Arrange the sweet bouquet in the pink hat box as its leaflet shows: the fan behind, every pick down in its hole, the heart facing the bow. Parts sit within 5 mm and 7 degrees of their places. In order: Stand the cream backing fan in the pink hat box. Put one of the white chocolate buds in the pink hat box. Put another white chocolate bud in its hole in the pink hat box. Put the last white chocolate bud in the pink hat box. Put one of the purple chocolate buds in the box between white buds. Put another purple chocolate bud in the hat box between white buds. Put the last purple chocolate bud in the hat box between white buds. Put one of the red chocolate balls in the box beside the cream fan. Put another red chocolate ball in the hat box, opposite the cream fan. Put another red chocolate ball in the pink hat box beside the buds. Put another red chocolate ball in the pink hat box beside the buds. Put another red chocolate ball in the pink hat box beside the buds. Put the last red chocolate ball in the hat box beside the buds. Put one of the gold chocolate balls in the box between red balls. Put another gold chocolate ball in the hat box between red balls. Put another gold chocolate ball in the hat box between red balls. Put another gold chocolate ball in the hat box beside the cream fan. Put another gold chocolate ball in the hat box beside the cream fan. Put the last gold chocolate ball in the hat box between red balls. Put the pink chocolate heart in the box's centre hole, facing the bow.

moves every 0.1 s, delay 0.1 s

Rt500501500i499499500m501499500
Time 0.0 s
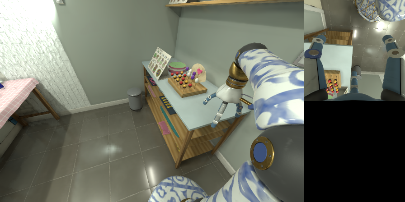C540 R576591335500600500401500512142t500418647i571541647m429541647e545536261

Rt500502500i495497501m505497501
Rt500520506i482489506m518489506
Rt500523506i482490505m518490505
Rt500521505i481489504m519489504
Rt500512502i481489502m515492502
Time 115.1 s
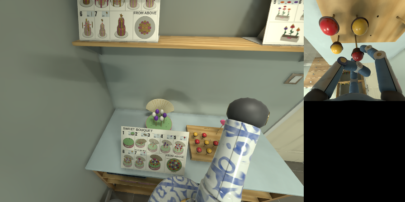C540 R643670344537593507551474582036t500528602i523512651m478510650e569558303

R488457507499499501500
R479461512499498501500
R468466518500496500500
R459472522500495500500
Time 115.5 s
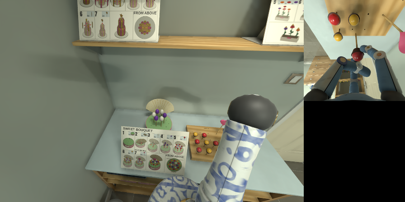C540 R637653347536593507549474583036t500528602i523512651m478510650e561550297

R454479524499494500500
R453484525499494500500
R452488526500493500500
R451490526500493501500
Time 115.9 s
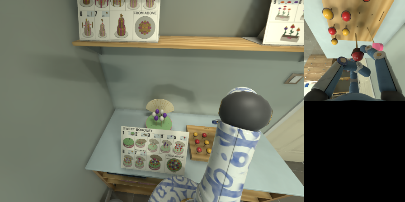C540 R618644357536593510542474587036t500528602i523512651m478510650e551547294

R451491527500493501500
R451491527499492500500
R451491526500492500500
R451491527500491500500
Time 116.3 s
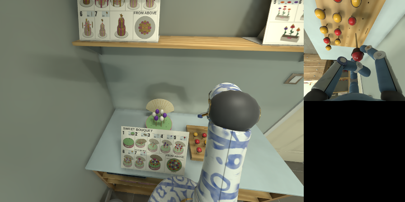C540 R597641368534593514532475591036t500528602i523512651m478510650e543546294

R451491526500491501500
R451491527500491501500
R451491526500491501500
R451491527500491500500e483506509
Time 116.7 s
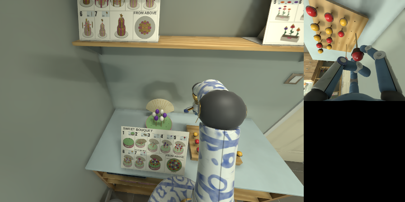C540 R577637379532593518520475595036t500528602i523512651m478510650e538547296

R451491527500492500500e482508510
R451491527500492500500
R452491526500491500500
R451491527500491501500
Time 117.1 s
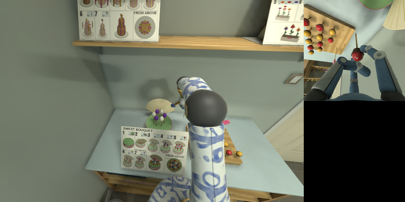C540 R559633389530593521511475596036t500528602i523512651m478510650e533550299

R451491527500492501500
R451492527501493500500
R451493527501493500500
R451496527501493500500
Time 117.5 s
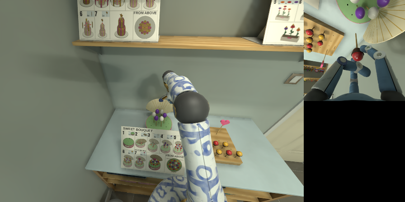C540 R536629401527593524498475597036t500528602i523512651m478510650e524558308

R453502526500494500500
R456509524500494500500
R464518520501495501500
R474526515501496501500
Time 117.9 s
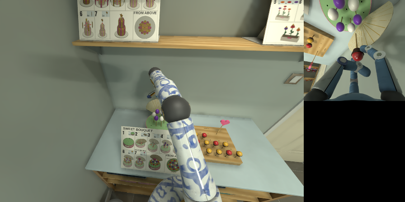C540 R517631412525593526490476597036t500528602i523512651m478510650e518571317

R485535508
R493540504
R498540501501499500500
R500535500
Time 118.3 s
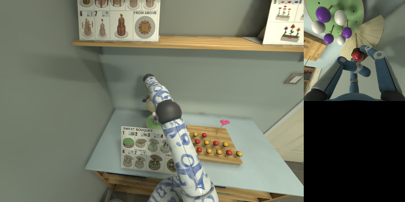C540 R511646415524593527488476596036t500528602i523512651m478510650e515577320

R501528499
R500520499
R500510500
hold
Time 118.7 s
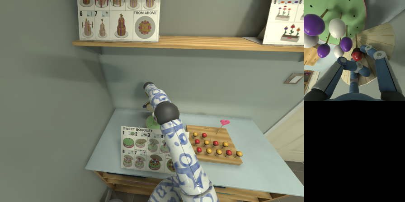C540 R511657415524593527487475596036t500528602i523512651m478510650e514579321

hold
hold
R505499499500500499500
R510500499500500497500
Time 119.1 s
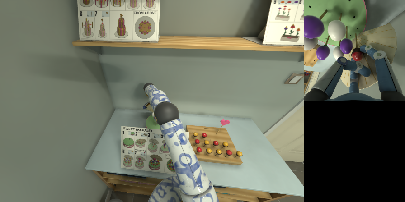C540 R511657415524593527487475596036t500528602i523512651m478510650e514579321

R514500498499500496500
R513500498499500496500
R509502499500500497500
R504505500500500498500
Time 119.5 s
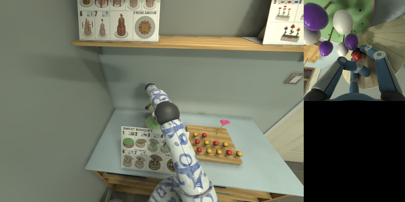C540 R516657415529592527485476596036t500528602i523512651m478510650e514578321

hold
hold
hold
R500500499
R500502500
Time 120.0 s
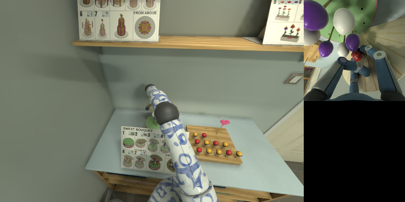C540 R517658415530592527485477596036t500528602i523512651m478510650e514579321

R500504500
R500506500
R499506500
R499506500
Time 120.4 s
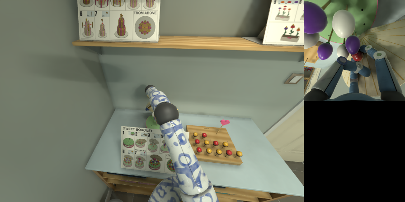C540 R516661415530592527485477596036t500528602i523512651m478510650e514580322

R500505500
R500505500
R500505500
R500506500
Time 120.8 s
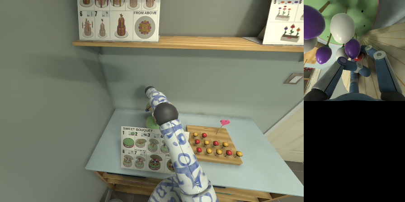C540 R516663415530592527485477596036t500528602i523512651m478510650e514581322

R500506499
R500506499
hold
R500499500
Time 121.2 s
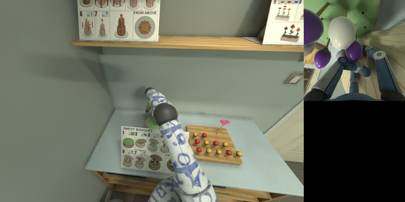C540 R516665415530592527485477596036t500528602i523512651m478510650e513582322

Rt500499498
Rt500499499
Rt500499499
R500500500
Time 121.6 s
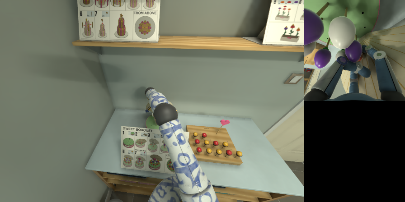C540 R516665415530592527485477596036t500528601i523512651m478510650e513581322

Rt500500503
Rt500501504i505503500m494503500
Rt500502502m495503500
Rt500501498i505503500m496502499
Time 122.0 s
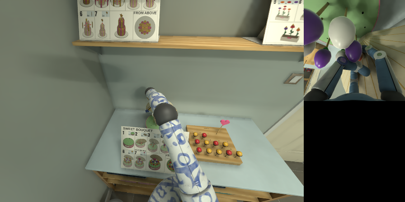C540 R516665415530592527485477596040t500528604i525513651m475512650e513581322

Rt500501496i505503500m494503500
Rt500500497i502501500m497502500
Rt500499499i500500501m498501501
Rt500498501i499499500
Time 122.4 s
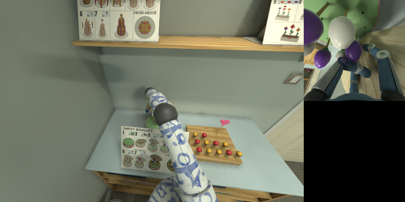C540 R516665415530592527485477596047t500529600i529516651m471514650e513581322

Rt500498503
Rt500498503
Rt500498501
Rt500499499
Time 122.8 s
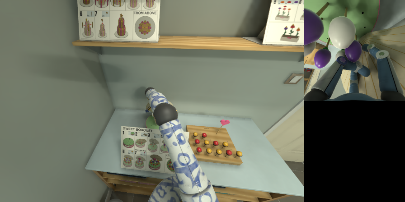C540 R516665415530592527485477596044t500527602i528515651m471514651e513581322

Rt500501498
Rt500503498
Rt500505500
R500498500t500505502
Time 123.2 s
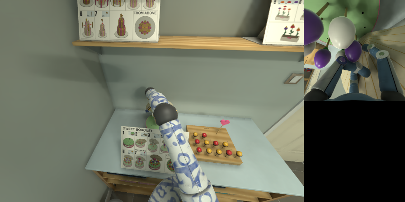C540 R516665415530592527485477596046t500529601i528515651m471514651e513581322

R500491500t500503501
R500482500t500499501
R502474498i502502499m498502499
R506470496t500497501i504503499m497504499
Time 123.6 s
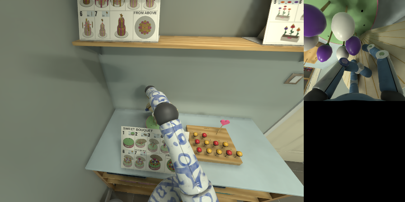C540 R516658414530592527485477596047t500530602i528515651m471514651e514578321

R515472491500502501500
R524477486500505501500i503503499m497503499
R533486480500507501500t500499500i501502499m499501499
R540494474499509501500i501501499m500501499
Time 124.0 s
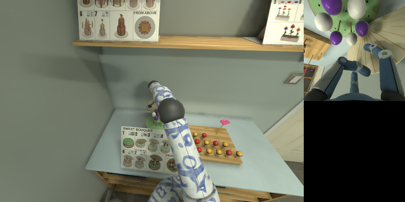C540 R526649409530592526491476597052t500529603i531518649m468518649e518568316

R545502471499511501500i500500498m501500498
R546507471499513501500i499499499
R546511471499514501500i498499498m501499498
R546512471499515501500m501499499
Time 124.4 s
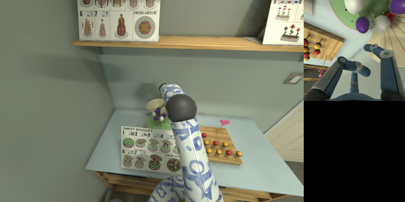C540 R545652397532593520508476597050t500528603i531518648m470518647e524560310

R546512471499516501500
R545512472499516501500
R545512472499515500500
R546513471499515499500
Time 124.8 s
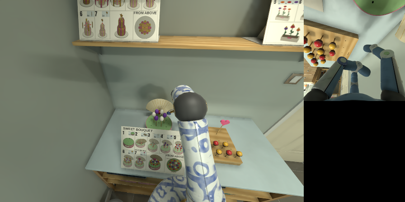C540 R564657385534593512530477593049t500528603i529517647m470517647e530557308

R547513471499515499500
R546513472499514500500
R544513473500512499500
R540513475500510499500
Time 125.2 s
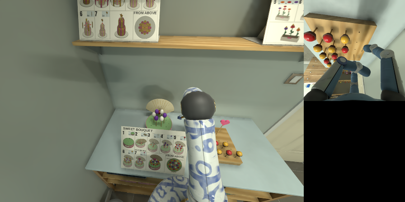C540 R583663373536593504547478585049t500528603i529517647m470517647e535557309

R534511478500508499500
R529511482500506499500
R522509487500504499500
R514508491
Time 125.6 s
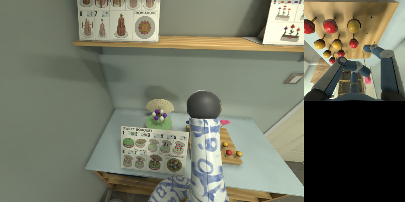C540 R594667366538593501554477581049t500528603i529517647m470517647e539558310

R507504496500501500500
R502501499
hold
hold
